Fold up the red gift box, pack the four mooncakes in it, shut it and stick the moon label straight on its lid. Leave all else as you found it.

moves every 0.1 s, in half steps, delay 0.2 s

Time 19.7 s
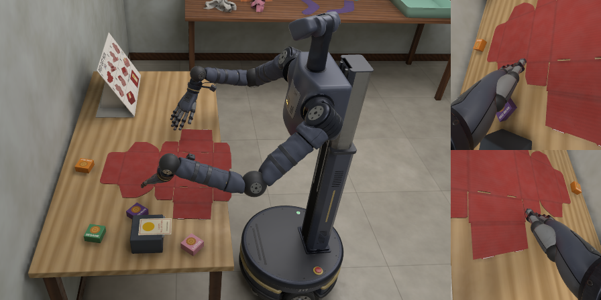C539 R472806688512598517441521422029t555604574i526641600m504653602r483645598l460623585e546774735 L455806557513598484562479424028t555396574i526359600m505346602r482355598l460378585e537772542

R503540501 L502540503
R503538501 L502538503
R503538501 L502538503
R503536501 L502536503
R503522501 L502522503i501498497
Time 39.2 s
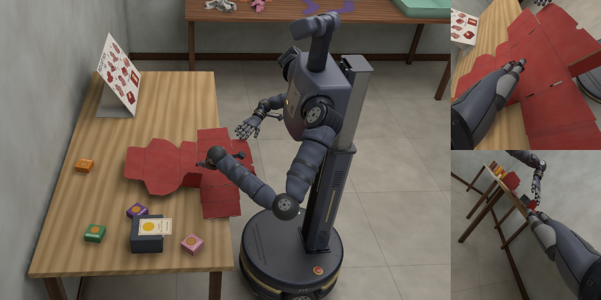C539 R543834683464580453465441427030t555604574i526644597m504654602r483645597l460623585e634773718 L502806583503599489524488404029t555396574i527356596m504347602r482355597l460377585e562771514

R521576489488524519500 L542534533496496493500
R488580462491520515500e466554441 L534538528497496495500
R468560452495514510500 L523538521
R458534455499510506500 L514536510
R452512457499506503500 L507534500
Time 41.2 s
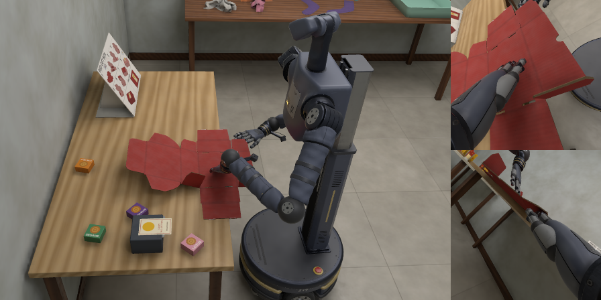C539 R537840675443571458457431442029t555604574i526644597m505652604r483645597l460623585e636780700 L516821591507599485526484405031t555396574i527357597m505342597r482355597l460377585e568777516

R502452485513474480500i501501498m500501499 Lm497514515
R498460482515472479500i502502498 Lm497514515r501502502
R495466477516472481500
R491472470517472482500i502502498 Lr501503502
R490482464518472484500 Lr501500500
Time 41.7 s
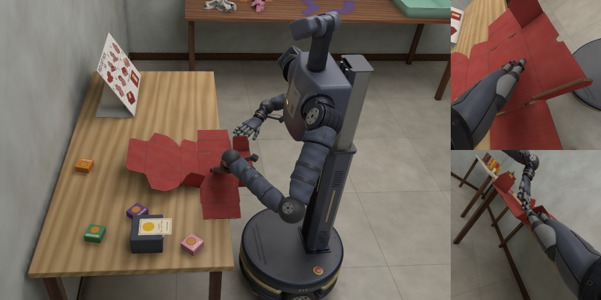C539 R539827671469585457460447425029t555604574i526642598m504654601r483645597l460623585e633770725 L516821592507599486527485405030t555396574i527357597m505344599r482356599l460377585e569777516

R487492461518472484500i502501498 Lm497514514
R486504462519472486500i501501499
R484516467523474488500i499500500 Lm497515514r500500499
R482528476524476490500i499499501m501499501 Lm497516515
R482540486521480492500 Lm497517516r499499499
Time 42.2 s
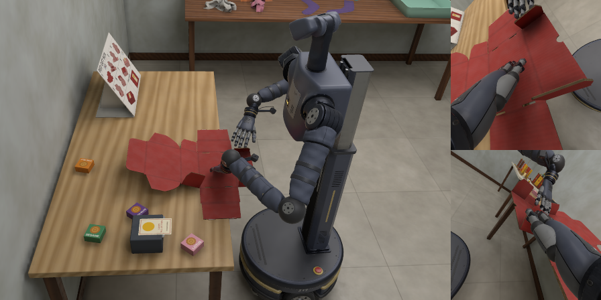C539 R538824663492594468476467409031t555604574i528644595m504654601r483645597l460623585e609771742 L516821592506599486527485405030t555396574i527357597m504344599r483356598l460377585e569777516

R487538494513486494500
R493522497 Lm498517516
R496494505502498499500r499498502
R494450520499496503500m499497503 Lm498518517
R488422538499496506500m499497504r499497503e499454540
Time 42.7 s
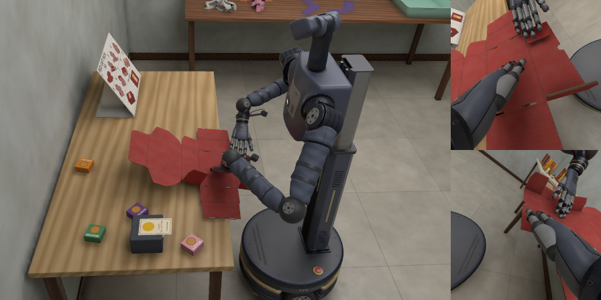C539 R535831660501598481489481402031t555604574i527643597m505655600r483647595l460623585e594778741 L516820592506599487526486405030t555396574i527357597m504345600r482355597l460377585e569777515

R482414551494498506500m499498503r500499501e502446541 Li500499500m498518517
R475422558490498504500m499500501e502448537 L501512490
R462436564490500499500m500501499r500501499e497460525 Lm498518517
R446458564491502496500e482478516 Li500499499
R426484560492502495500m500501498e458496507 Li500499498
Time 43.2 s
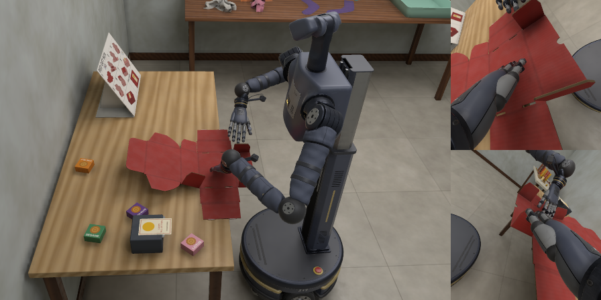C539 R531813670498597476493476403030t555604574i527643596m504653603r482644598l460623585e594766750 L516821592506599487527486405030t555396574i527356596m504346601r482355597l460377585e569777516

R413500556495504491500m500500499
R408506557496504490500
R409510554497504492500 Li500499498
R409514547499504494500 Li500499498
R407520536502504496500 Lm499518515
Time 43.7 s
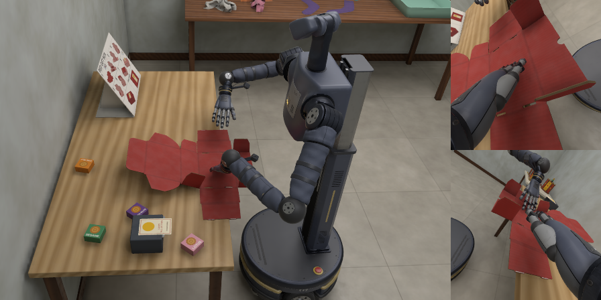C539 R511808687503595470489470405030t555604574i527643596m504653602r482645597l460623585e582765752 L516820592506599487527486405029t555396574i527357598m504346602r482355597l460377585e569776515

R403526525507504500500
R402530516508504502500
R402532513508504502500
R409534505510502501500 Lm498518516
R421538486511498503500
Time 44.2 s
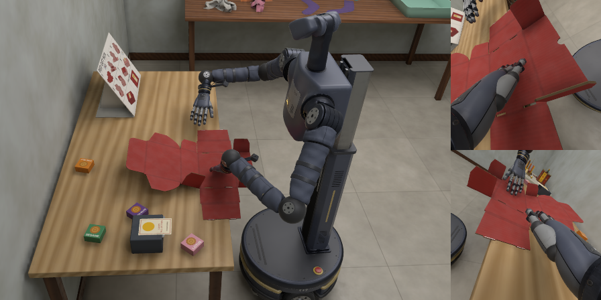C539 R486814696505596472485473405030t555604574i527643596m504653602r482645597l460623585e561771745 L516820592506599487527486405028t555396574i527359600m504347602r482355597l460377585e569777516

R436542469509494504500
R451542462507494503500
R467536462506496501500
R486526459
R499516453
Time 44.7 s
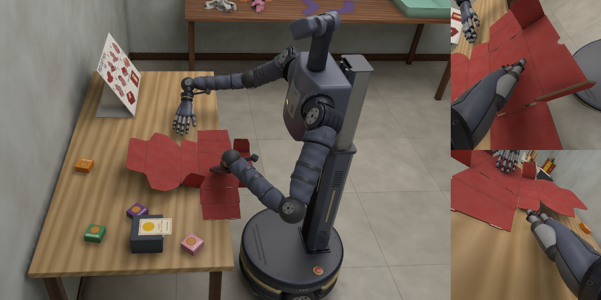C539 R467825692505598479487480403030t555604574i527643596m504653602r482645597l460623585e541774731 L516820592506599487527486405028t555396574i527359600m504347602r482355597l460377585e569777516

R504508450
R510492459
R520472478
R529458494499500503500 Lm499518517
R537458491500498504500
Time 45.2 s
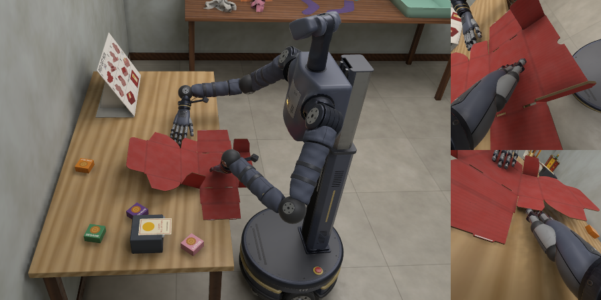C539 R466828681504598480488481403030t555604574i527643597m504653602r482645597l460623585e539777726 L516820592506599487527486405028t555396574i527359600m504347602r482355597l460377585e569777516

R540462480501496509500
R538466470500494512500 Lm498517515
R535470462501492513500
R533480454501490513500
R527490448502490515500
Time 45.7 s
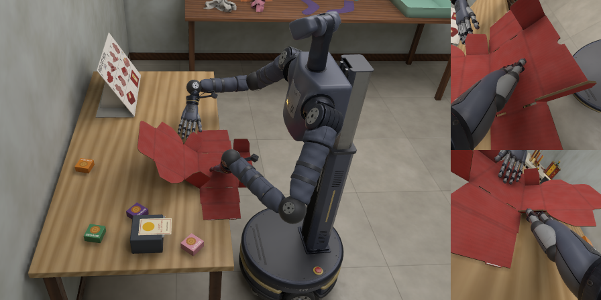C539 R475818676498598481492481402029t555604574i526643597m504653602r482645597l460623585e549777734 L516820592506599487527486405028t555396574i527359600m505347603r482355597l460377585e569776515

R522504444505488516500m502500501
R510518444508488516500m502500500
R498532447508490514500m502501499
R490542457509494511500 Lm499516514
R485548469508498505500
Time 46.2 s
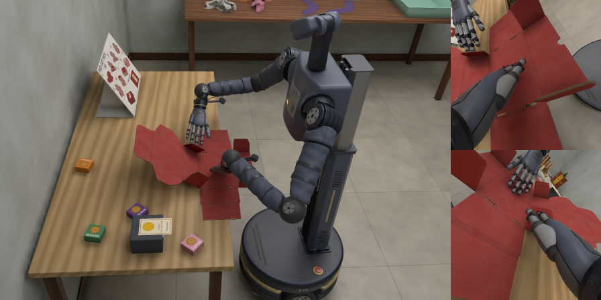C539 R482817663486598484503485401029t555604574i527643597m504652603r482645597l460623585e552779733 L516820592506599487527486405028t555396574i527359600m504347603r482355597l460377585e569776515

R487542482507498500500m501501499
R490524492
Rm500499502
Rm501498503
hold
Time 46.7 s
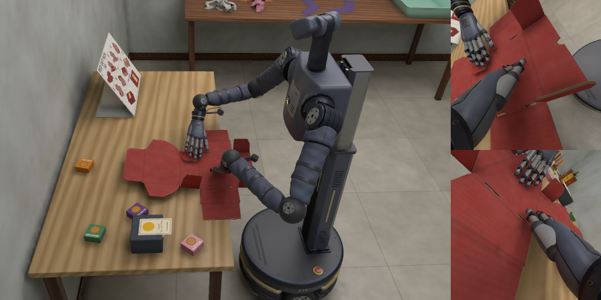C539 R479826656482598489507490401031t555604574i527643597m504656599r482645597l460623585e549783726 L516820592506599487527486405028t555396574i527359600m504347602r482355597l460377585e569776515

R502500499500504496500m501498502
R501492497496512482500 Lm498515514
R500484496492520472500m501498502
R499480494489522471500m500497503
R500484493489520471500m500497503
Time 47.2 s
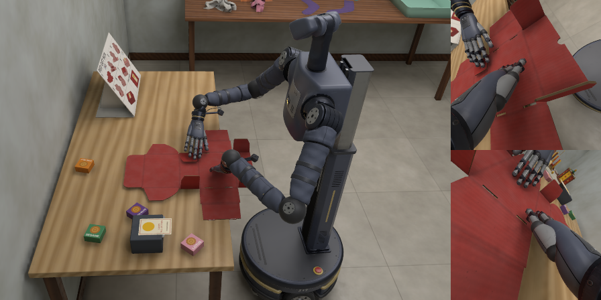C539 R479826656487598487503488401030t555604574i527643597m505655601r482645597l460623585e548783726 L516820592506599487527486405028t555396574i527359600m504347602r482355597l460377585e569777515

R500484493488520470500m499498502
R500484493487522471500m499499502
R500484496488522472500m499500501 L500514493
R499484494489520471500m499500500
R496482490487520471500
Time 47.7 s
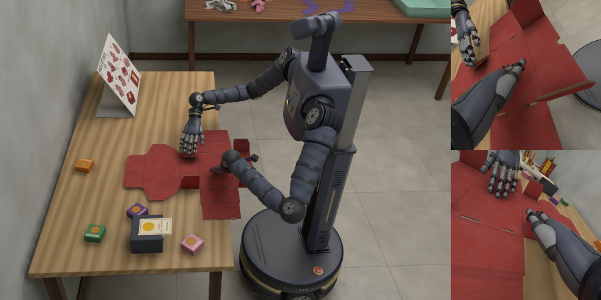C539 R480820653510597476478479405029t555604574i527643597m505652604r482645597l460623585e547784724 L516820592506599487527486405028t555396574i527359600m504346602r482355597l460377585e569776515

R493482485485518469500m499501499 Lm499516514
R489482483484516470500m500502498
R488480481484516470500
R488482481484516470500
R488482481484516470500
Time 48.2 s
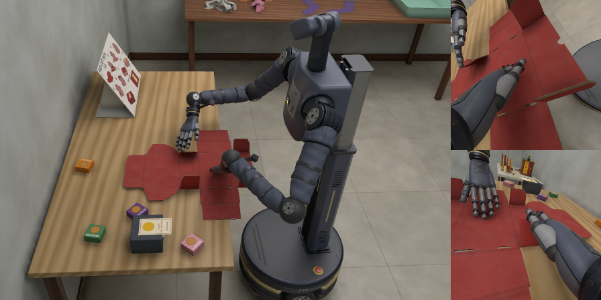C539 R480815650530587461456476414030t555604574i527643597m504653603r482645597l460623585e546785721 L516820592506599487527486405028t555396574i527359600m504347602r482355597l460377585e569777515

R488482481484516470500 Lm498516514
R490482480484516470500
R491482482484516470500 Lm498516515
R491484482484516470500 Lm498517515
R494490483483512468500 Lm498516515
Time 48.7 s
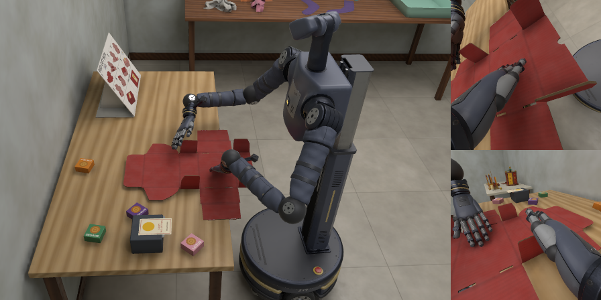C539 R478809644545568443437479425030t555604574i527643597m504654602r482645597l460623585e544786716 L516820592506599487527486405028t555396574i527359600m505347602r482355597l460377585e569777515

R496494486484510467500
R498496485484510467500
R498496485484508467500
R498498485484508467500e501506490
R509498488487508475500
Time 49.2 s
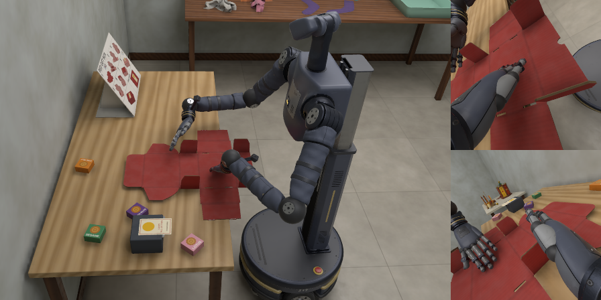C539 R477805639555543428424490436030t555604574i527643597m504654602r482645597l460623585e544789712 L516820592506599487527486405028t555396574i527359600m504347602r482355597l460377585e569776515

R531500497495504491500
R544496506501496509500
R540492511502488522500 Lm498516514
R536492513502484529500
R539496514503482531500 Lm498515514
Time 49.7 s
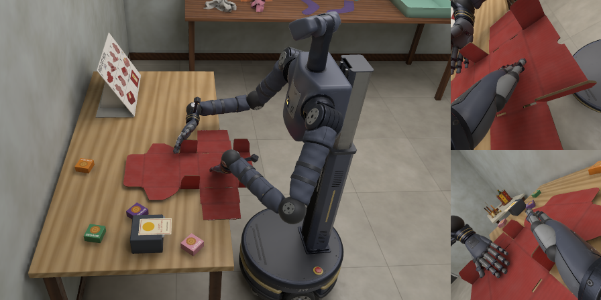C539 R483803637557529423421496439030t555604574i527643597m504654602r482645597l460623585e549791713 L516820592506599487527486405028t555396574i527359600m504347602r482355597l460377585e569777515

R540498515503480531500
R540500515502480529500
R540506515501482528500l499498502
R540514515499482529500l499498503
R538520516498482532500
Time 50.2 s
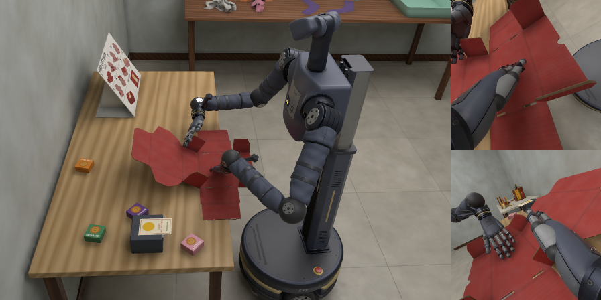C539 R492802641557546432434477428030t555604574i527643597m504654602r482645597l461624584e553790718 L516821592506599487527486405028t555396574i527359600m504347602r482355597l460377585e569777515

R537524515499482529500
R537532515498482527500l499496504
R537542515498484527500l499495505
R536554513498484527500l498496504 Lm498516515
R536564513499484524500l497496504
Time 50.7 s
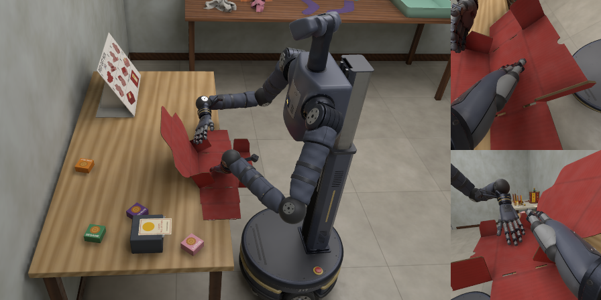C539 R502806646550564441459457420030t555604574i527643597m504654602r482645597l461625583e559791721 L516820592506599487527486405028t555396574i527359600m504346602r482355597l460377585e569777515

R530560510501488516500l496496504
R515544505501494502500l495496505 Lm499516515
Rl494495506 L497514492
Rl493494508 Lm500516515
Rl492492509 Lm500516515
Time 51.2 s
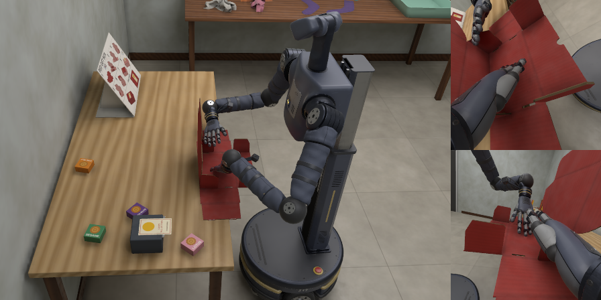C539 R509815649537573443481446418030t555604574i527643597m504654602r482645597l464627579e566792721 L517820592506599487527486405028t555396574i527359600m503347602r482355597l460377585e569777516

Rl491491510 Le497512514
R502524499507500484500l493489512 Le513536532
Rl492490511 Lm500515514e523554549
Rl492490511 Le528558560
Rl491489511 L499514494e528556568
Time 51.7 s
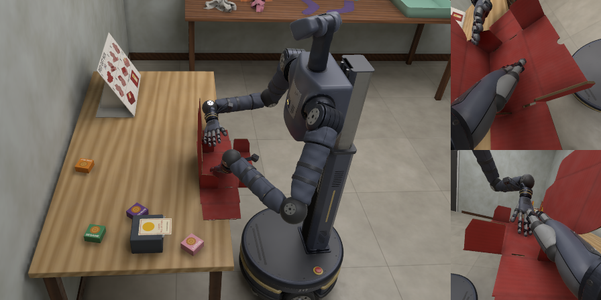C539 R509815649537573443482445418030t555604574i527643597m504654602r482645597l462627580e566792721 L516820592506599487527486405028t555396574i527359600m504346602r482355597l460377585e571780518

Rl492488512 Lm500515514e525552574
Rl493487512 Le523550580
Rl493488512 Le521544583
Rl493488511 Le519538587
Rl493488512 Lm500516514e515532589
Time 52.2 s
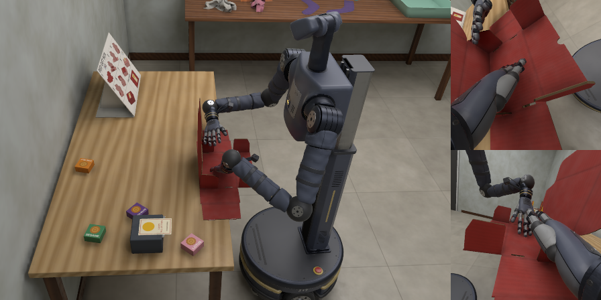C539 R509814649536574443482445418030t555604574i527643597m504654602r482645597l460624583e566792722 L516820592506599487527486405028t555396574i527359600m504346602r482355597l460377585e580794535

Rl494487512 Le512526587
Le505514561
Rl494486512
Rl493488510
hold
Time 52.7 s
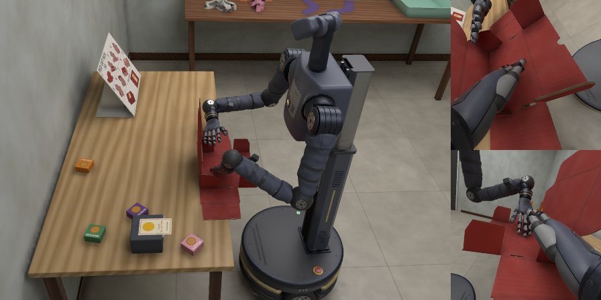C539 R509814649535574442483445419030t555604574i527643597m504654602r482645597l460623585e566792722 L516820592506599487527486405028t555396574i527359600m504347602r482355597l460377585e585802557

hold
L498494504m501516515e481496488
Rl494490509 L500478512492500495500e475494478
Rl494490508 L515476517502500499500m501513512e498494471
L532480518515498505500m501509507e535498469
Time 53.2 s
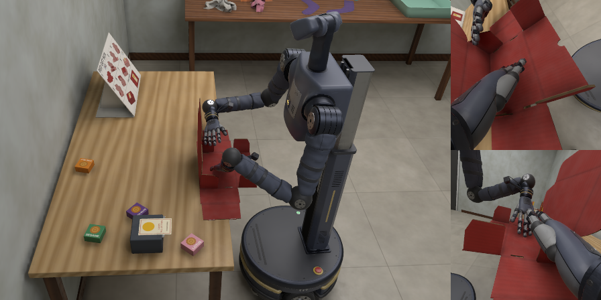C539 R509814649535574442483445418030t555604574i527643597m504654602r482645597l460622586e566792722 L517819593507599486527484405025t555396574i527359600m504353608r482355597l460377585e584802556

L546484521524498509500m500495496e567502479
L551490522530498510500m500488490e588502495
L554498523531498512500m500488490e604500504
R501530502l494491508 L560506524531496512500m500492492e617492510
L572518528530494510500m500495494e634480516
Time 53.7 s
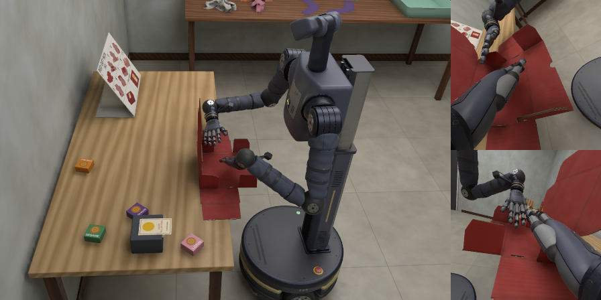C539 R509814649536574443483445418030t555604574i527643597m504654602r482645597l460622586e566792722 L528814599499600505529505404025t555396574i527359600m505353609r482355597l460377585e596801551

L583532531530494510500e648464519
Rl494490509 L586540532530494510500e647448522
Rl494489510 L585542534527492509500e634436523
L577548541527492509500e611434528
Rl494489510 L567556548528492511500e584442530
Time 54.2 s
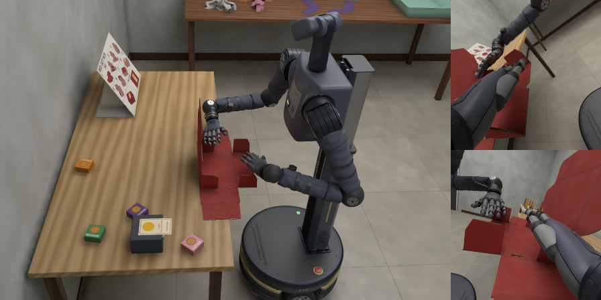C539 R509814649536574443483445418030t555604574i527643597m504654602r482645597l460623585e566792722 L549820608488594532532535412028t555396574i527359600m505347602r482355597l460377585e632794555

L559562553528490511500e555456513
L552568557528490511500e533472503
L541572555526490512500e508492509
L528578553526490512500e486514511
L509584553525492513500e462536514
